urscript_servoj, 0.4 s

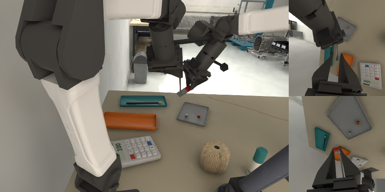R joints 38 14 89 52 79 -77, 406 -40 132, 20 41 -89, -85 -38 -37, 19. L joints 40 -9 101 55 95 113, 330 38 218, 47 -29 -84, -83 18 -53, 22. Camera -204 250 425, 87 -16 -47, -16 -99 3
servoj([0.6626, 0.2511, 1.5528, 0.9070, 1.3704, -1.3444]) # right
rq_move(191) # right
servoj([0.6999, -0.1549, 1.7663, 0.9543, 1.6536, 1.9781]) # left
rq_move(181) # left

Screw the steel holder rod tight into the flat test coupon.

rq_move(225) # right
servoj([0.6996, -0.1558, 1.7683, 0.9533, 1.6517, 1.9722]) # left
rq_move(219) # left
